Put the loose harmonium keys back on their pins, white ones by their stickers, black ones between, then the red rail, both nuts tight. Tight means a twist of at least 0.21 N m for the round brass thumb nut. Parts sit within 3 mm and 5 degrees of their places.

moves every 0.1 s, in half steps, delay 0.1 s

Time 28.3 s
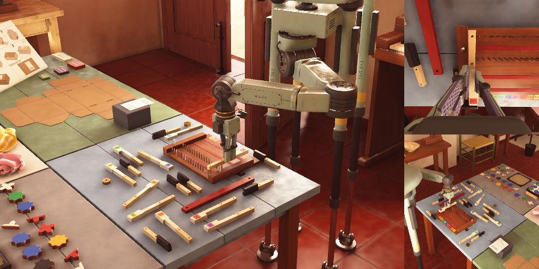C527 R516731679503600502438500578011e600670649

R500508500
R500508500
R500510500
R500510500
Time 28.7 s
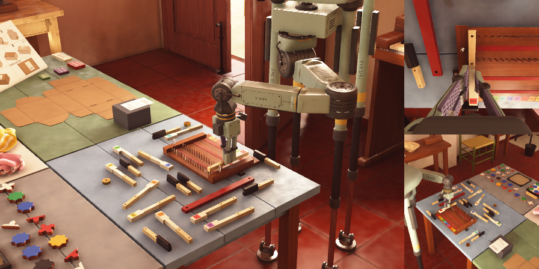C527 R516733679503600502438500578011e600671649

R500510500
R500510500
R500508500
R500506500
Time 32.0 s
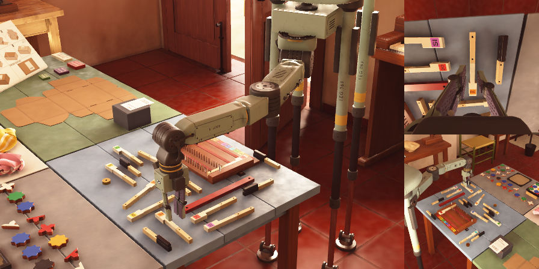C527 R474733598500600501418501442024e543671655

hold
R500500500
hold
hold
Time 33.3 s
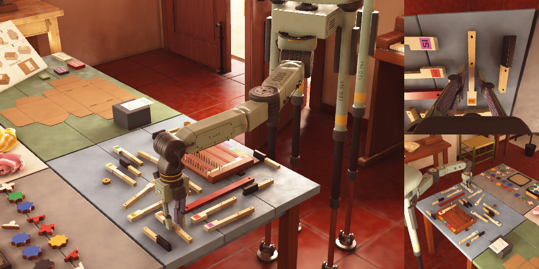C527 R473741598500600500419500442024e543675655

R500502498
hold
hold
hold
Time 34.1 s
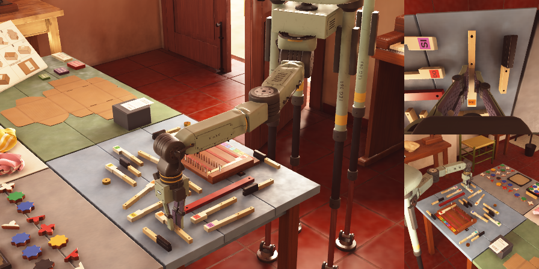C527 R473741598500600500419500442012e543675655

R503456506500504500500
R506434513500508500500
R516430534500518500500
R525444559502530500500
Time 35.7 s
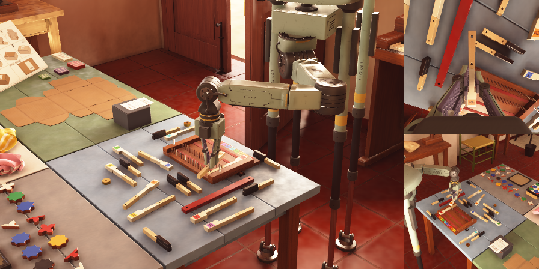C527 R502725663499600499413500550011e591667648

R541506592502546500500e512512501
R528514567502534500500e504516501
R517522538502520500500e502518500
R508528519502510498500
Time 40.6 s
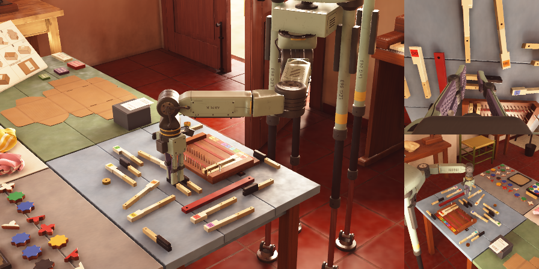C527 R469727640500600501434499575024e559669649

R439526433
R456528453496498502500
R475522475
R489514489
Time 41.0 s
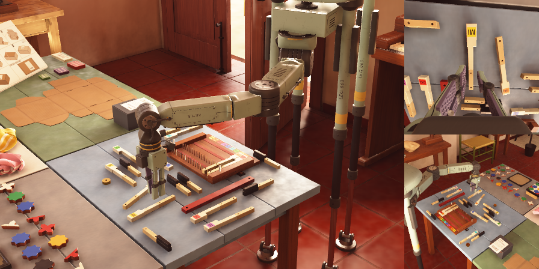C527 R457732626501600501433500574024e542670655

R498506496
hold
hold
hold
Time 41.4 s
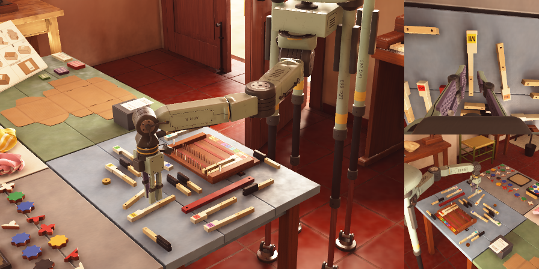C527 R455733625500600500433500574024e540671656

hold
R502504500
R502508498
R502518498
R500526498500498500500
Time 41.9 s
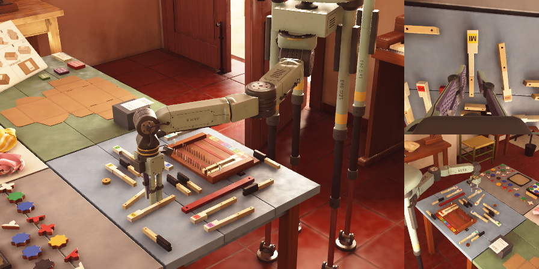C527 R456735624500600500433500574024e540671656

R500532500
R502532500
R502522500
R500510500500500500476
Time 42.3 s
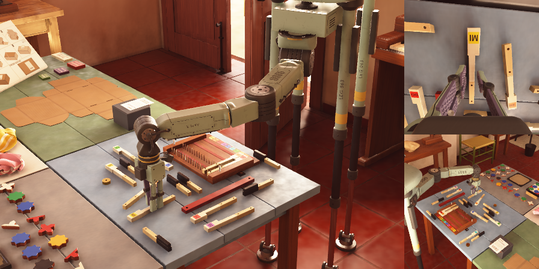C527 R456741624500600500432500573024e540674656

R500504500
hold
hold
hold
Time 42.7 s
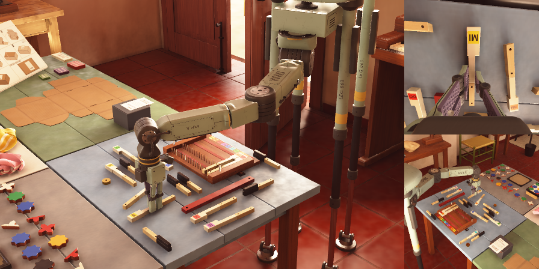C527 R456742624500600500432500573012e540675656

hold
hold
R498492500
R498480500
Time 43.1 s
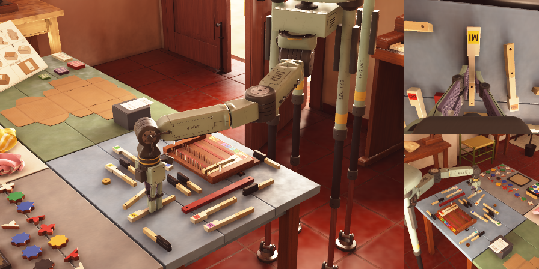C527 R456742624500600500432500573012e540675656

R502454504500496500500
R507434509500488500500
R519432524500468500500
R531444539500446500500
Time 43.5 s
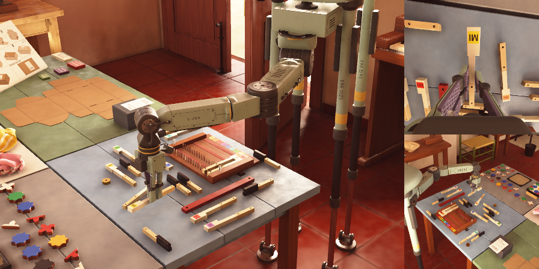C527 R457731626500600500428500569011e542671655

R545468557502424500500e564492476
R555486568502408500500
R562500577504398500500
R562500577504396500500
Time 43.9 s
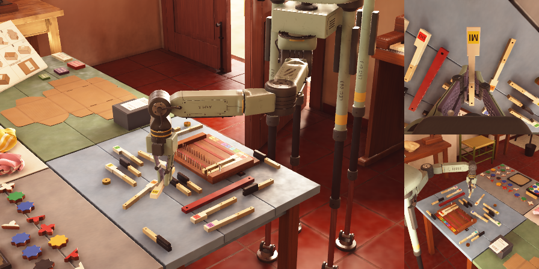C527 R466726637499600499402500520011e554668651

R562502579504394498500
R560502577502396498500
R560502577502396500500
R562502579502394500500e552500496
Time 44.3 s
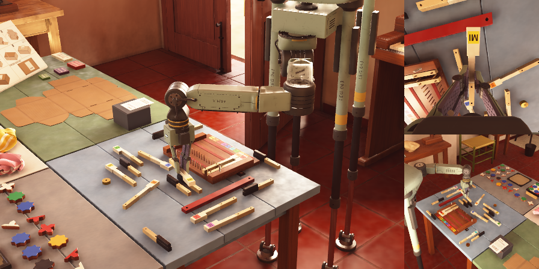C527 R479726654500600499415499448011e568667648

R560500577504396500500e546504496
R560500579504394500500
R560498579502392500500
R562504579502394498500
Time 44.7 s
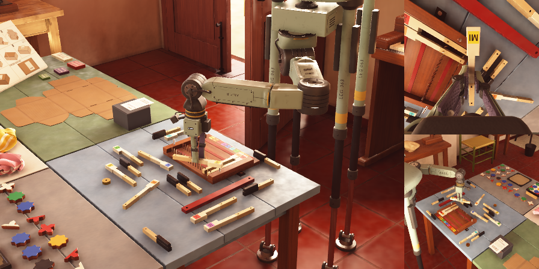C527 R491725670499600500473499404011e578666647

R560502577502396498500
R557502574502402500500
R548506561502420500500
R536514546502438500500
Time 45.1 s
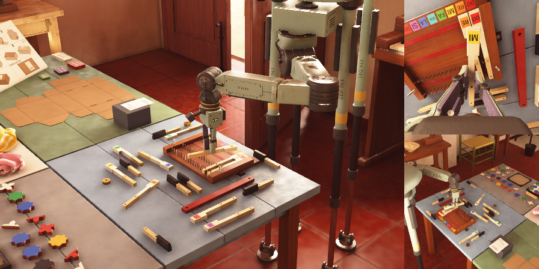C527 R503726685499600499542500409011e585664647

R519522526502464498500
R508526513502482498500
R502520504
R500512500
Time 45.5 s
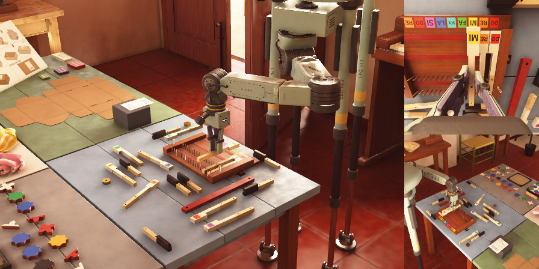C527 R507730690500600500562500422011e587665648

hold
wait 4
R500502500
R500504500
R498506500
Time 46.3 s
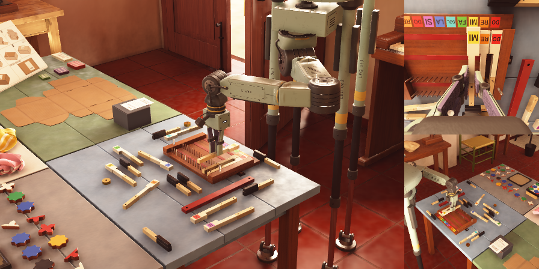C527 R507731690500600500562500422011e587666647

R498510500
R500512500500502502500
R500510500
R500510500500500500500
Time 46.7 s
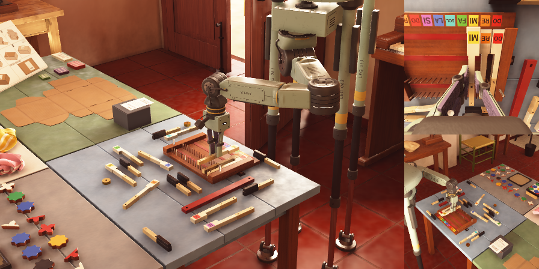C527 R507733690500600500562500421011e587667647

R500510500
R500512500
R500510500
R500510500
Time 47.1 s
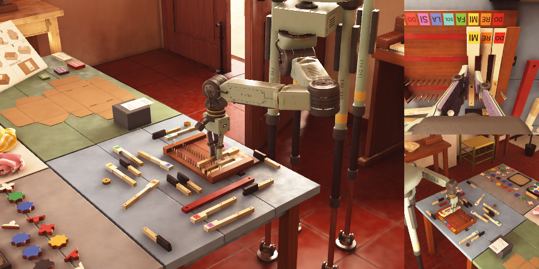C527 R507735690500600500562500421011e587668647

R500510500
R500510500
R500508500
R500504500500500500510
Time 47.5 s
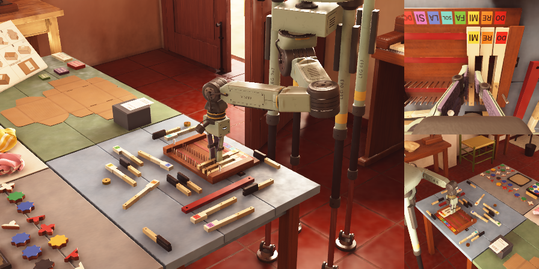C527 R507738690500600500562500421011e586669647

R500502500500500500505
hold
hold
hold
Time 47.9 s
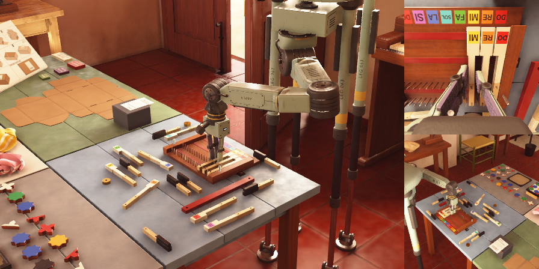C527 R507738690500600500562500421017e586669647

hold
R500490500
R500480500500500500507
R500468500
R496466500500504500500
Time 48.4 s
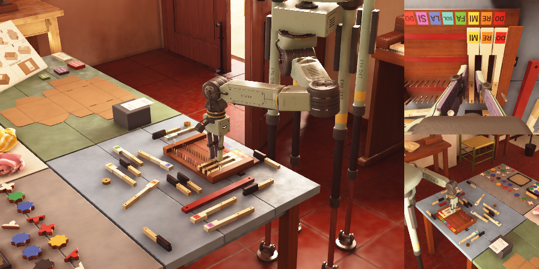C527 R507736690500600500562500421018e586668647

R480476504500512500500
R459490511500522500500
R430498519500538500500
R406500524500552500500
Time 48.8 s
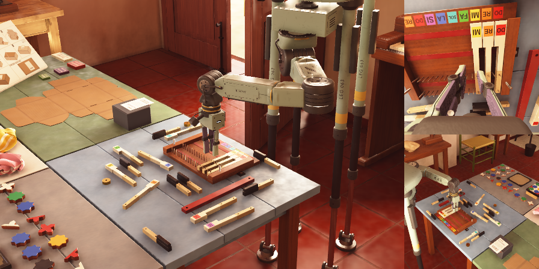C527 R503731691500600500555500416024e582666647

R391500528500562500500
R385500528500566500500
R383500530500566502500e385512528
R381500531500566502500
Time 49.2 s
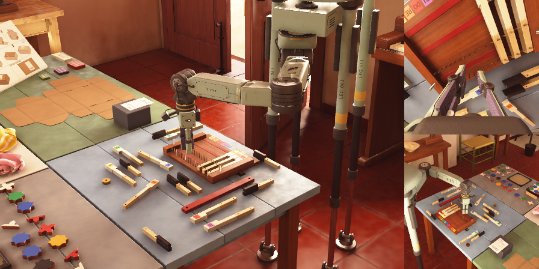C527 R479731697501600500511500401024e559666650

R381502531500568502500
R379502531498570502500
R381500529499568504500
R381500529500566504500
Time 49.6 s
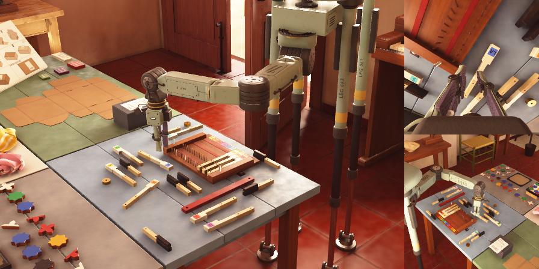C527 R454731703501600500464501407024e536667659

R387500528500564502500
R396502527500558502500
R420506520498546502500
R447510511499530504500
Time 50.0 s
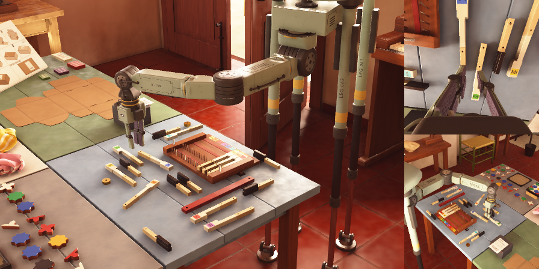C527 R432732709501600501428502431024e516668673

R472512503499516504500
R488510499500506502500
hold
hold
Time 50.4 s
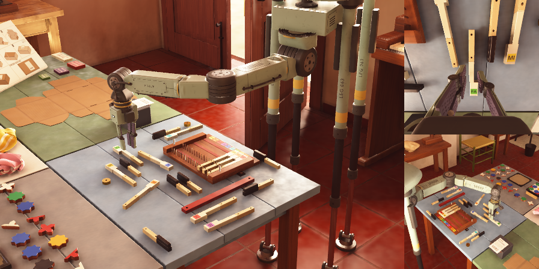C527 R427734710500600500421501439024e511669678

hold
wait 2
R502502500
R504506498
R505516495
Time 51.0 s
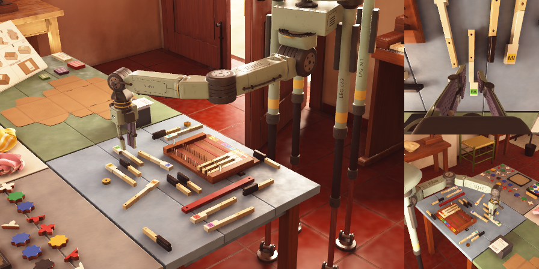C527 R427734710500600500421500439024e511669678

R505524495
R504530498
R502528498
R500518498
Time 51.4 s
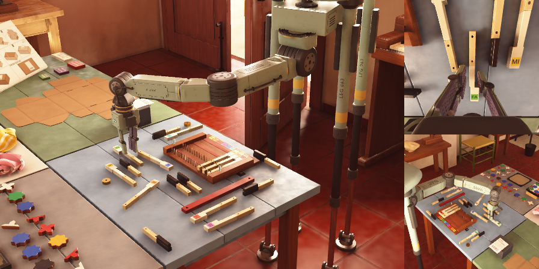C527 R428738709500600500421500439024e512671677

R500508498500500500476
R500504500
R500504500
hold
